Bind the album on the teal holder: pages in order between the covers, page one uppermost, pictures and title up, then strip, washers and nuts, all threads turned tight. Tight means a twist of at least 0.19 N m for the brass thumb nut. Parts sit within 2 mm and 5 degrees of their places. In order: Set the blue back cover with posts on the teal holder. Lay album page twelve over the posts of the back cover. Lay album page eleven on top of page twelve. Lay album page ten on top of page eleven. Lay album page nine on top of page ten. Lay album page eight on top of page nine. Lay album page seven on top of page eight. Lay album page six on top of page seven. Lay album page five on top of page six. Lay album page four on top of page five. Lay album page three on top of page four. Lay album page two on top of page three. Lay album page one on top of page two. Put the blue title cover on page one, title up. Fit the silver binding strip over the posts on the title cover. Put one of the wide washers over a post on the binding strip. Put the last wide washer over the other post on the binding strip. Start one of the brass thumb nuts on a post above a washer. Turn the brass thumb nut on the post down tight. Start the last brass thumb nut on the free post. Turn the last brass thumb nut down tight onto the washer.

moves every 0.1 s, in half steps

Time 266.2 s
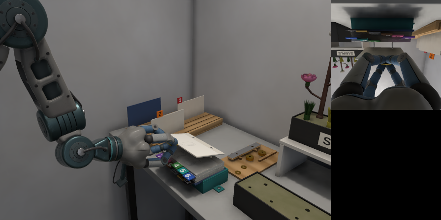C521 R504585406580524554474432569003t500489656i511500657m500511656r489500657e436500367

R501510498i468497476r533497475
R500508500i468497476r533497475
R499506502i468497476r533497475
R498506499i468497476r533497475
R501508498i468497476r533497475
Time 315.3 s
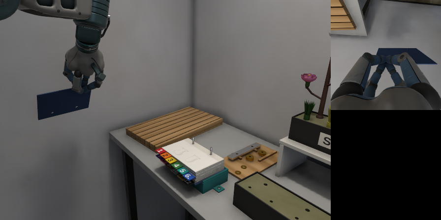C521 R433553444466584543408462502003t500489656i511500656m500511656r489500657e430489356

Ri469499477m499470478r534499474 B491500500
Ri469499477m499470478r534499474
Ri469499476m499470478r534499474
Ri469498476m499470478r534498474
Ri469498476m499470478r534498474
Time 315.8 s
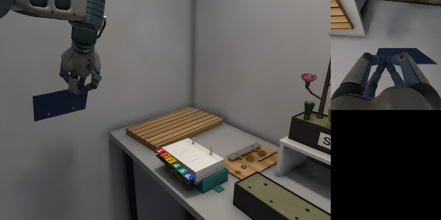C521 R432554443466584543408462502003t500489656i511500656m500511656r489500657e428489355

Ri469498476m499470478r534498474
Ri469498476m499470478r534498474
Ri469498476m499470478r534498474
Ri469498477m498470478r534498474
Ri469498477m498470478r534498474
Ri469498477m498470478r534498474
R514502491503508499500i469498477m498470478r534498474
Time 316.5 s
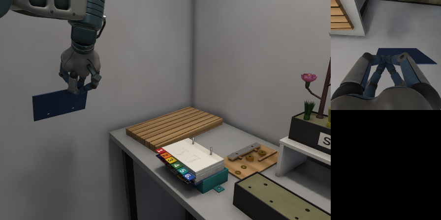C521 R432554443466584543408462503003t500489656i511500656m500511656r489500657e428489355

R545512472512526499500i469498477m498470478r534498474
R574518451519542499500i469498477m498470478r534498474
R589520441522548496500i469498477m498470478r534498474
R589524444521550495500i469498477m498470478r534498474
R586524446521550495500i469498477m498470478r534498474
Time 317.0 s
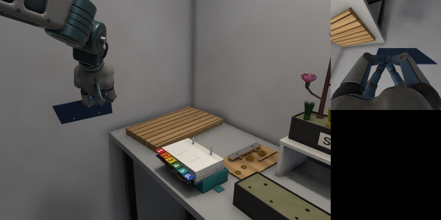C521 R453559431490574566414461531003t500489656i511500656m500511656r489500657e426482336

R586524446521550495500t499520487i469498476m498470478r534498473
R586522446522548496500t499520487i469498476m498470478r535498473
R585524448522548496500i469498476m498470478r534498473
R585524448520550497500t499520488i469498477m498470478r534498474
R584524450520550497500t499520488i469498477m498470478r534498474
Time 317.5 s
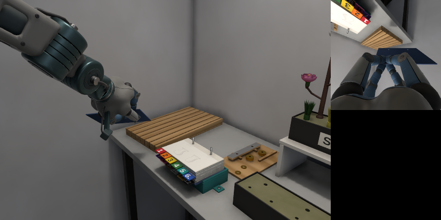C521 R477565417525560576433454558003t500489656i511500656m500511656r489500657e426480326

R586524451522550496500t499520488i469498477m498470478r534498474
R586524451522550496500i469498476m498470478r534498473
R586522451522548496500i469498476m498470478r534498473
R585522453522548496500i469498476m498470478r535498473
R584524454522550498500i469498476m498470478r534498473
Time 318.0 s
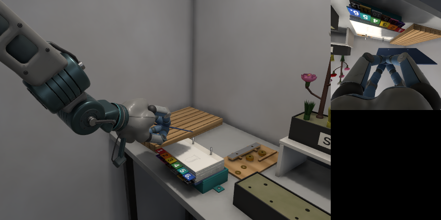C521 R501571403560543567461442572003t500489656i511500656m500511656r489500657e432483330

R580526457520548497500i469498476m498470478r534498473
R570528463519542494500i469498476m498470478r535498473
R554532472518532492500i469498476m498470478r535498473
R528538486516518488500i469498476m498470478r535498473
R508536493511508488500i469498476m498470478r535498473
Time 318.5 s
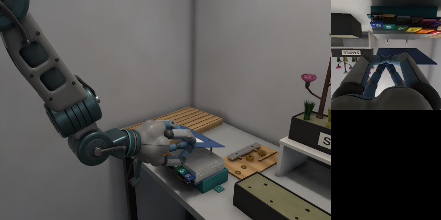C521 R515579395579529554477433570003t500489656i511500656m500511656r489500657e441492344

R499528497507504490500i469498476m498470478r535498473
R498516499i469498476m498470478r535498473
Ri469498476m498470478r535498473
Ri469498476m498470478r535498473
Ri469498476m498470478r535498473
Ri469498476m498470478r535498473
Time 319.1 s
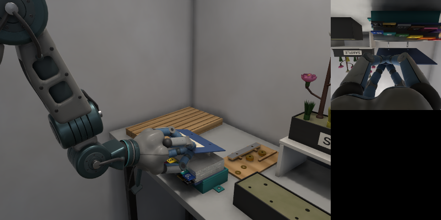C521 R515582395580525554475432569003t500489656i511500656m500511656r489500657e445496349

Ri469498476m498470478r535498473
R500500500i469498476m498470478r535498473
Ri469498476m498470478r535498473
Ri469498476m498470478r535498473
R502500501501500498500t499520488i469498476m498470478r535498473
R504504502502500496500t499520488i469498476m498470478r535498473
R506508501502500496500t499520488i469498476m498470478r535498473
R506512501t499520488i469497476m498470478r535498473
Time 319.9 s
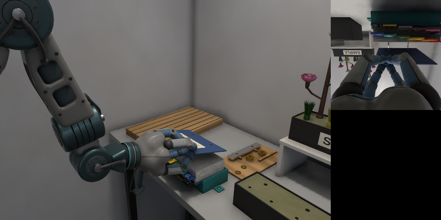C521 R516583395581523554474432568003t500489656i511500656m500511656r489500657e446498350

R504510500501500498500t499520488i469497477m498470479r535498473
R500510500t499520488i469497477m498470479r535498473
R500508500t499520488i469497477m498470479r535498473
R499508502t499520488i469497476m498470478r535497473
R500508500t499520488i469497476m498470478r535497473
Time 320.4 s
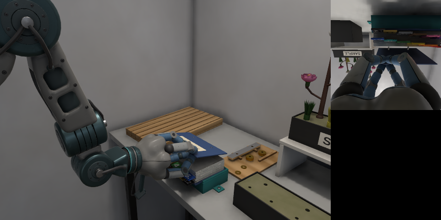C521 R516586395581523554474432568003t500489656i511500656m500511656r489500657e448501351

R500510500t499520488i469497477m498470479r535497473
R501510498t499520488i469497477m498470479r535497473
R501510498t499520488i469497477m498470479r535497473
R500508500t499520488i469497477m498470479r535497473
R499506502t499520488i469497477m498470479r535497473
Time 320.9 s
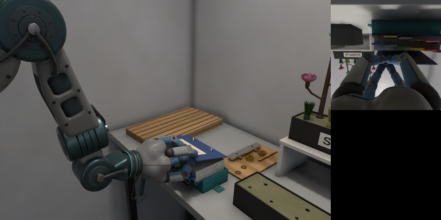C521 R516588395581523554474432568003t500489656i511500656m500511656r489500657e449503352

R499504502t499520488i469497477m498470479r535497473
R500504500t499520488i469497477m498470479r535497473
Rt499520488i469497477m497470479r535497473
Rt499520488i469497477m497470479r535497473
Rt499520488i469497477m497470479r535497473
Rt499520488i469497477m497471479r535497473
Rt499520488i469497477m497471479r535497473
Rt499520488i469497477m497471479r535497473
Rt499512493i480498487m498481488r523498485
Rt500502499i496500498m500497498r504500498
Rt500498500i502500500m500502500r498500500
Rt500496500i503500500m500504500r497500500
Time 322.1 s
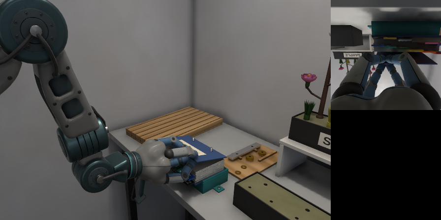C521 R516589395581523554474432568007t500487657i513500657m500513657r487500658e450504352

Rt500492500i508500500m500508500r492500500
Rt500481500i522500500m500522500r478500499
Rt500478500i527500499m500522500r474500498
Rt500485500i517500500m500515500r484500499
Ri507500500r494500500
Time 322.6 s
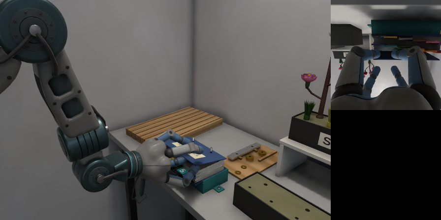C521 R516588395581522554473432568050t500466656i533500656m500535657r463500657e450504352

Rt500497501i504500502
Rt500500501i501500501m500497500r502500500
Rt500504499i494500499m500490498r508500498
Rt500508497i488500496m500485495r514500495
Rt500505498i492500498m500491497r509500497
R496500498t500494502i507500502m500508502r494500502
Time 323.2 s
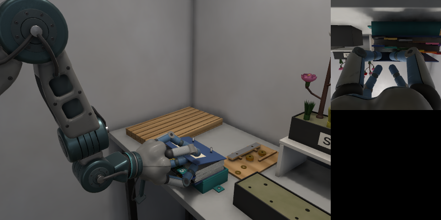C521 R516589395581523554474432568033t500473655i525500654m500524654r474500654e450504352

R487498491
R476500482m500510503
R466502475498500504500t500496501
R463496476493500512500t500497501i502500501
R468488480481500526500t500499500
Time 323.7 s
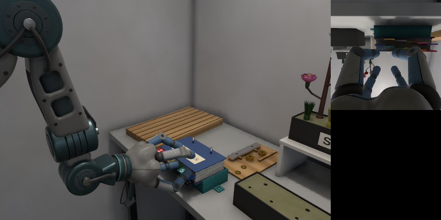C521 R509589391580527554476432570052t500464658i535500657m500535657r465500657e447500351

R470484484471500541500
R472482485466498550500t500501500
R473482488463498555500
R473482488461498556500
R473480488461498556500
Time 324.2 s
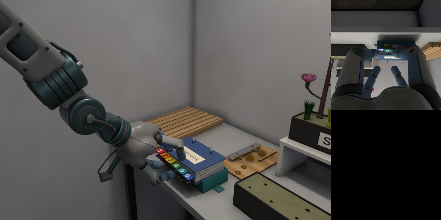C521 R501586386557572539502452587052t500464658i536500658m500535657r464500657e428481336

R474480488461498556500
R476482489462500557500
R478484490462500557500
R480486491465498552500
R484490491472498539500
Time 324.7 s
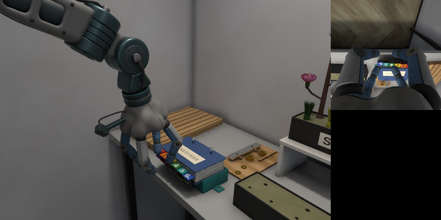C521 R493581382513599509516489598052t500465658i536500658m500535657r464500657e432484340

R489494494480500528500
R495498497
hold
hold
hold
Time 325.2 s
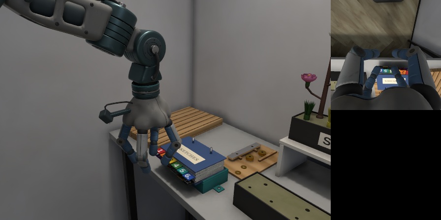C521 R491581381500600501517499599052t500465658i536500658m500535657r464500657e436487343

hold
hold
R502500501
hold
R502502501
hold
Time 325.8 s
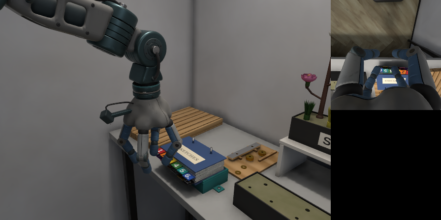C521 R491581382501600501517499599052t500465658i536500658m500535657r464500657e436487343

hold
hold
B504500500
B513500500
B523500500
B533500500
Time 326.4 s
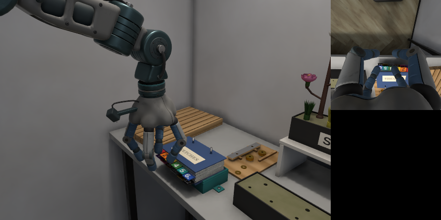C521 R496581385501600501517499599052t500465658i536500658m500535657r464500657e441487346

B543500500
B551500500
B556500500
B561500500
B564500500
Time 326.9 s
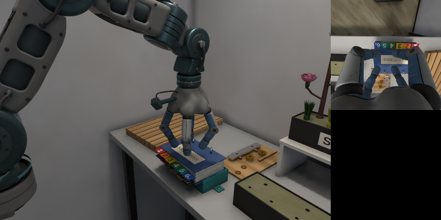C521 R519581402501600501517499599052t500465658i536500658m500535657r464500657e464487364

B566500500
B565500500
B563500500
B559500500
B554500500
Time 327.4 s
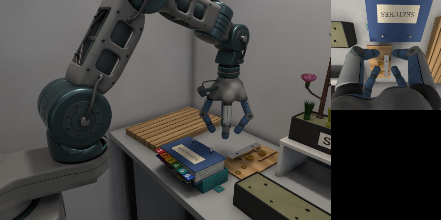C521 R547581423500600501517499599052t500465658i536500658m500535657r464500657e492487385

B547500500
R498498499 B538500500
B529500500
B519500500
B509500500
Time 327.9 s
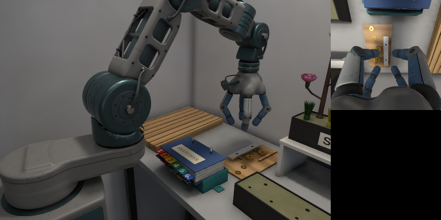C521 R563581435500600501517499599052t500465658i536500658m500535657r464500657e508487396

hold
hold
hold
hold
hold
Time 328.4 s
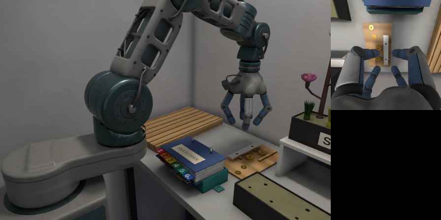C521 R563581435501600501517499599052t500465658i536500658m500535657r464500657e508487397

hold
hold
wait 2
R517530511
R534560525
R542576532
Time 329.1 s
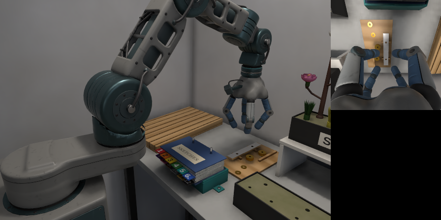C521 R566587437500600501517499599052t500465658i536500658m500535657r464500657e512492400

R541574529
R533568523
R527564517
R517552511
R507540504
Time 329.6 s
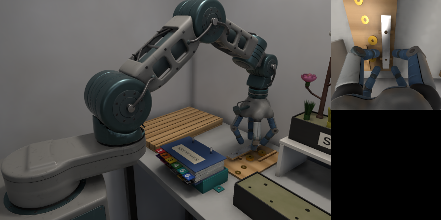C521 R574605443500600500517500599052t500465658i536500658m500535657r464500657e522505407

R502526501
R500516500500502500500
R500506500
R500502500500500500500
hold
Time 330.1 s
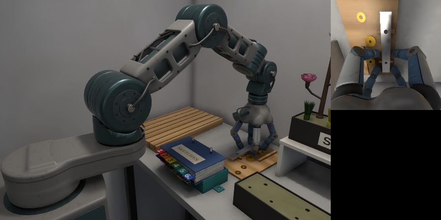C521 R575609443500600501518499598052t500465658i536500658m500535657r464500657e523507408

hold
R498498499t500506500i495500500m500496500r504500500
hold
R500498500t500506500i495500500m500496500r504500500
Rt500506500i495500500m500496500r504500500
Rt500506500i495500500m500496500r504500500
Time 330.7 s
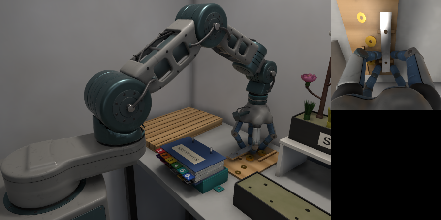C521 R575609443500600501518499598039t500473658i529500658m500530657r469500657e523507408

Rt500506500i495500500m500496500r504500500
Rt500501499i500500499m500495500r504500500
Rt500500499i500500499m500501500r504500500
Rm500501500r504500500
R500494500t500505498i494500498m500495498r504500498
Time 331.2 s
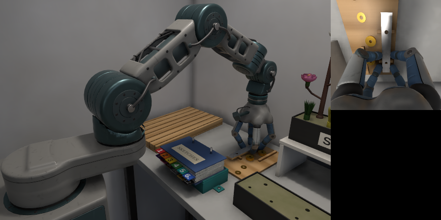C521 R575609443500600501518499598036t500474658i529500657m500529658r474500658e523507408

R500470500t500511496i485500495m500484494r511500495
R500444500t500515493i477500490m500477489r519500490
R498432499t500515493i477500489m500477489r520500490
R498432499
R496438498500496500500
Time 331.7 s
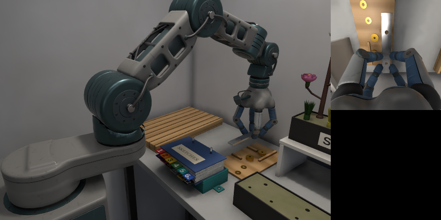C521 R574593443501600501517499598030t500477656i526500657m500526657r476500656e519501406

R490442497500490500500t500514494
R481452494499482502500
R471460491497474501500
R461472488498462499500
R451480485500454500500
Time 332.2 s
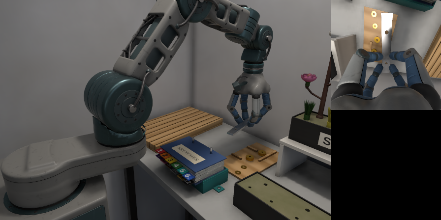C521 R567583441501600500492500600030t500477657i526500657m500526657r476500656e513493402

R442490480499446502500
R436496479499440502500
R434498480500438500500
R434500480500438500500
R434500478499438502500
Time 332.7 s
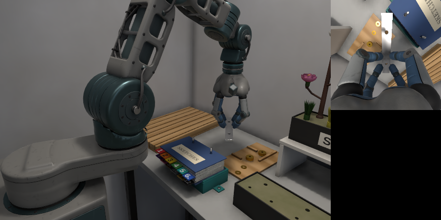C521 R550582435501600501440500580030t500477657i526500657m500526657r476500656e502484394

R434500480499436502500
R434500480499436502500
R436500479499440502500
R446500482498450499500
R455502487500458500500
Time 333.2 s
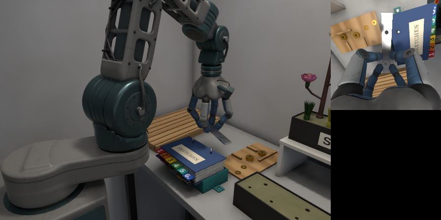C521 R533582431501600501408501538030t500477657i526500657m500526657r476500656e493479385

R458506489499462502500
R464508487499464502500m501479489
R477510492500478500500m501479489
R490512497m501479489
R500508500499500502500m501479490
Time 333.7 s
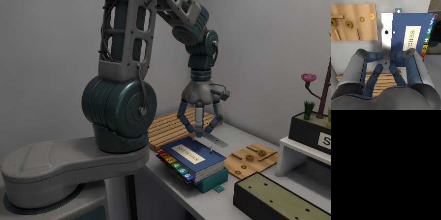C521 R527585429500600500402500519030t500477657i526500657m500525656r476500656e490478382

Rm502479490
Rm502479490
Rm502479490
Ri478500489m502479490
Rm502479490
Rm502479490
Rm502479490
Rm502479490
Rm502479490
Rm502479490
R496502498t500513494m502479490
R491504495498498499500m502479490
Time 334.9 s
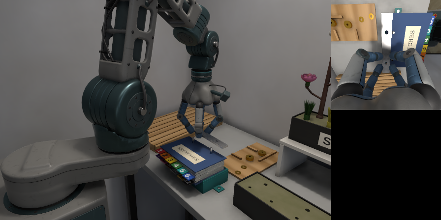C521 R527585428500600500402500519030t500477657i526500657m500525656r476500656e490478383

R489504494m502479490
R491502495498498499500m502479490
R491504495m502479490
R489504494498500499500m502479490
R489504494498500499500m502479490
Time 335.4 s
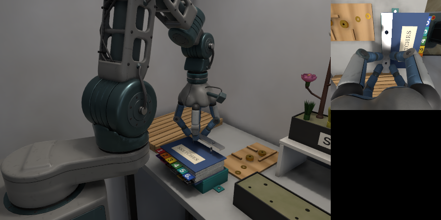C521 R524586427501600499402501518030t500477657i526500657m500525656r476500656e489477382

R491504495498498499500m502479490
R493504496498498499500m502479490
R496506500m502479490
R497508501m503479490
R500510500m503479490
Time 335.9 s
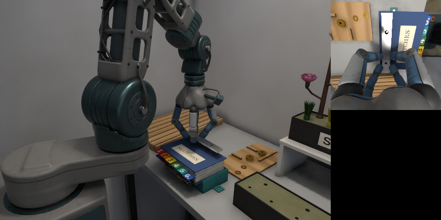C521 R523588426501600498401502517030t500477657i526500657m500525656r476500656e488477383

R501510498m503479490
R501510498m503479490
R500510500m503479490
R500512500m503479490
R500512500m503479490
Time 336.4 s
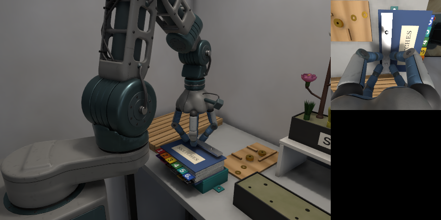C521 R523591426501600498401501517030t500477657i526500657m500525656r476500656e489478384

R500510500m503479490
R500510500m503479490
R500500500m503479490
Rm503479490
Rm503479490
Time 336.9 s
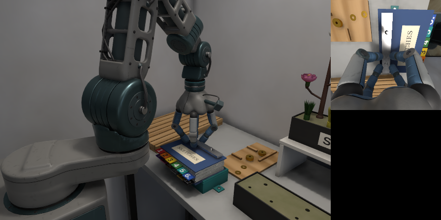C521 R523592426501600498401501517030t500477657i526500657m500525656r476500656e490478385

Rm503479490
Rm503479490
Rm503479490
Rt500510496i483500492m502484493r514500494
Rt500503499i494500498m501494498r505500498
Rt500499500i501500500m500501500r499500500
Rt500497500i503500500m500503500r497500500
Rt500495500i505500500m500505500r495500500
